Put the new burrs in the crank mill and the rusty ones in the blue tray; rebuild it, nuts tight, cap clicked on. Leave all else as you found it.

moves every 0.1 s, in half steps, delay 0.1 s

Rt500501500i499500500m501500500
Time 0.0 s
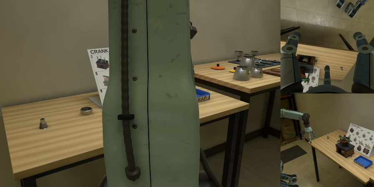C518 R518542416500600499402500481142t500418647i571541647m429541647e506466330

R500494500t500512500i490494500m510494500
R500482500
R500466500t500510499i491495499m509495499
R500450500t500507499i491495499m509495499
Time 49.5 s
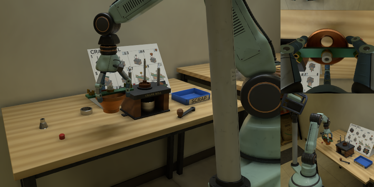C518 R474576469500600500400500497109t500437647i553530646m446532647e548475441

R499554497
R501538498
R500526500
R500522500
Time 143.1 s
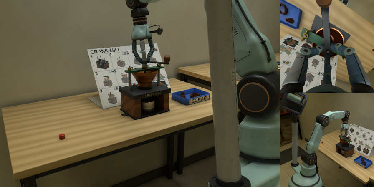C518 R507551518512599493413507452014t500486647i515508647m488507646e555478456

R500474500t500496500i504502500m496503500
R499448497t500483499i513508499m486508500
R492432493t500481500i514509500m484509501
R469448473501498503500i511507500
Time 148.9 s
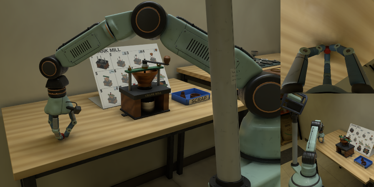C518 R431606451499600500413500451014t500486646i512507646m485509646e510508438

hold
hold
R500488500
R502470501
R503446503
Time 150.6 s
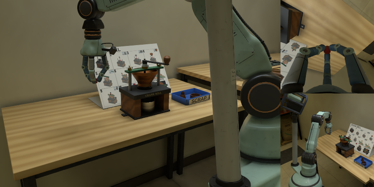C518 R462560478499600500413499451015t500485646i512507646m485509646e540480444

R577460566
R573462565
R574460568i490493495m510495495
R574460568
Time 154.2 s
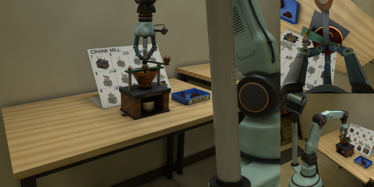C518 R507548517499600500412500452011t500488645i511506645m486509645e562472449

R497520501
R497520501
hold
hold
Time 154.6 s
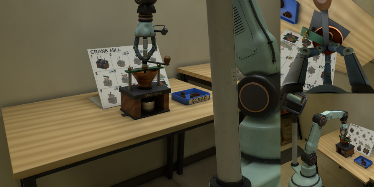C518 R507548517499600501412500452011t500488644i511505644m487509645e562472449

R498514499t500522487i472485479m528482480
R498506499t500518490i476488483m523485484
R498500499t500515492i479490487m520486487
R500494500t500513494i483492490m516489491
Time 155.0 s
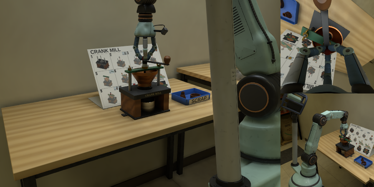C518 R507548517500600500412500452011t500487645i512505645m487510645e562472449

Rt500509496i488495494m510492495
Rm511492494
hold
hold
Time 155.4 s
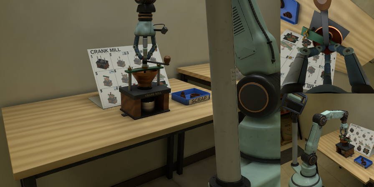C518 R507548517500600500412500452013t500486646i512505646m486509646e562472449

R498502499t500508496i490495495m509494495
R498504499t500507497i492496496m507495496
Rt500506497i494497497m506496497
Rt500505498i495497498m505497498
Rt500504498
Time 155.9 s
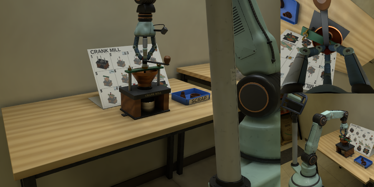C518 R507548517500600500412500452014t500486646i512506646m485509646e562472449

R500502500i496497498m504498498
Rt500503499i497498498m503498499
R500500500t500501500i499499500m501499500
Rt500499500i501501500m499500500
R500498500t500497500i503502500m497501500
R500496500t500495500i504503500m496502500
R499486502t500493500i506504500m494503500
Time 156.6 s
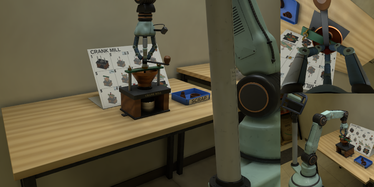C518 R507548517500600500412500452018t500483646i514507646m484510646e562472449

R499478502t500495500i505504500m498501500
R497474501
R497474501
R500484500
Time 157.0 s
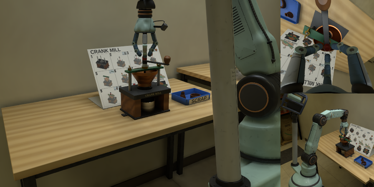C518 R507543517500600500412500452029t500477646i520511646m480512646e562472449

R500496500
hold
hold
Rt500505500i496498500m503498500
hold
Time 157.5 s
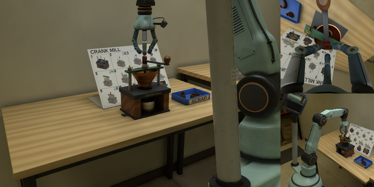C518 R507541517500600500412500452030t500477646i520511646m481512646e562472449

Rt500505500m503498500
Rt500505500i496498500m503498500
Rt500505500i496498500m503498500
Rt500505500i496498500m503498500
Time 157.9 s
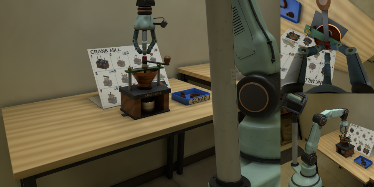C518 R507541517500600500412500452020t500483647i516509646m484510646e562472449

Rt500505500i496498500m503498500
Rt500505500i496498500m503498500
Rt500505500i496498500m503498500
Rt500505500i496498500m504498500
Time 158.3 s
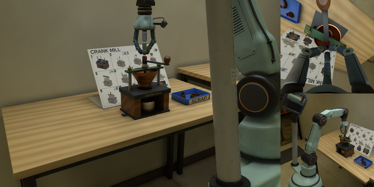C518 R507541517500600500412500452010t500490647i512507646m487508646e562472449

Rt500505500i496498500m504498500
Ri496497500m504498500
Ri495497500m504497500
Rm504497500
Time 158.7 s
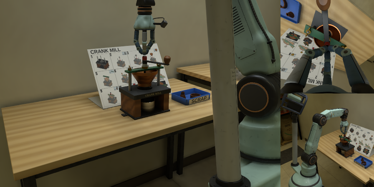C518 R507541517500600500412500452001t500494647i508505647m491506647e562472449

Ri496497499m505497500
Rt500505497i494496496m505497497
hold
Ri494496496
Rt500506498i493496497m505497497
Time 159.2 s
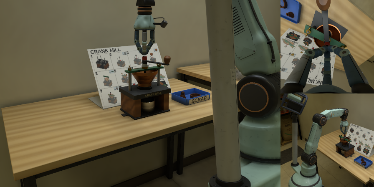C518 R507541517500600500412500452000t500494647i507504647m493505647e562472449

R500506500
R500514500i493496496
R500516500t500505497i494496496
R500514500t500506497
R497518501t500508496i491494494m508495495
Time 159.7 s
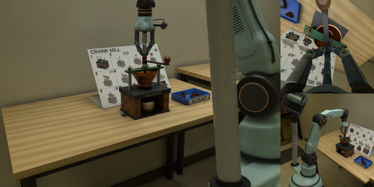C518 R507543517500600500412500452000t500494648i507505648m493505647e562472449

R499524502498500499500i490493494
R497528501
R497530501
R497530501
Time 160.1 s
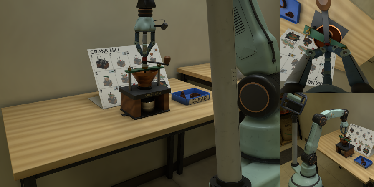C518 R507543517499600501412500452000t500495647i507506647m493505647e562472449

hold
hold
R496520501
R497508501
R497496501
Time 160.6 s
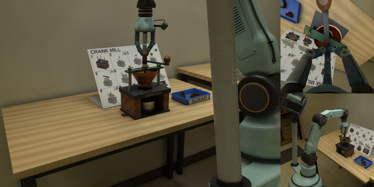C518 R507543517499600500412500452000t500495647i507506647m493505646e562472449

R498488499
R498488499t500507496
R500494500t500508496i489493494m509494495
Rt500509495i488492493m510493494
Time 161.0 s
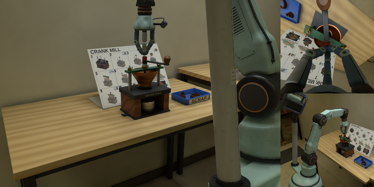C518 R507542517500600500412500452000t500495647i506505647m493505647e562472449

Ri487491492m511493493
Rt500510495
Rt500502497i495496495m504497496
Rt500486499i509504498m491504499
Rt500476499i519510499m482510500
Ri519510500m482510501
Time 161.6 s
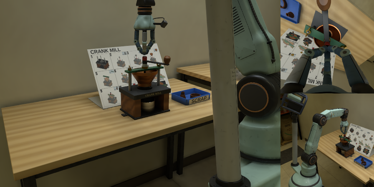C518 R507541517500600500412500452001t500492646i507505646m492505645e562472449

hold
Ri506503501
hold
Rm499501500
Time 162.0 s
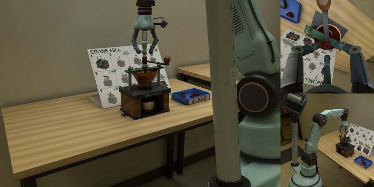C518 R507541517500600500412500452042t500471646i525514646m475514646e562472449

hold
hold
R500512500
R500524500
R500528500
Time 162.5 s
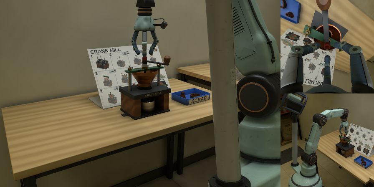C518 R507543517500600500412500452043t500471646i526515647m474515646e562472449

R500526500
R500516500
hold
hold
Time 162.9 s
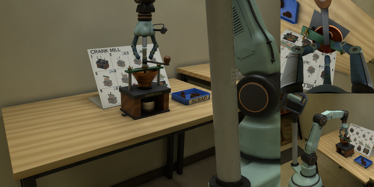C518 R507548517500600500412500452043t500471646i526515647m474515646e562472450

hold
Rt500504500i495497499m504498500
hold
Ri495497500m504498500
Rt500504500i496498500m504498500
Ri496498500m504498500
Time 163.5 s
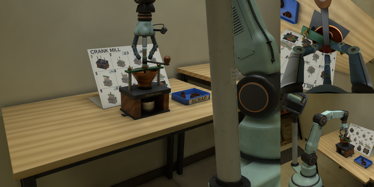C518 R507548517500600500412500452035t500474646i521512646m477513646e562472450

Rt500504500i496498500m504498500
Rt500504500i496498500m504497500
Ri496498500m504497500
Rt500504500i496498500m504497500
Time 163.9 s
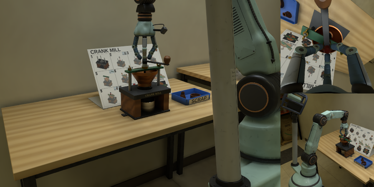C518 R507548517500600500412500452025t500479646i517510646m482511646e562472450

Rt500504500i496498500m504498500
Ri496498500m504498500
Ri500500499m504498500
Rt500502499i496497498m504498498
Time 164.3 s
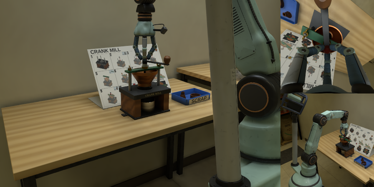C518 R507548517500600500412500452017t500483646i514508647m486508647e562472450

Rt500506497i491494495m509495495
Rt500507497i489494495m509494494
hold
hold
Ri491495495
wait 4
R499498502
hold
hold
R500496500t500508496i488494494m510494494
R500494500t500509496i487494493m511493494
Ri486493493m512492493
hold
hold
Rt500505498i493497497m506496497
Rt500501500i500500499m501500500
R499488502t500498500i502501500m498501500
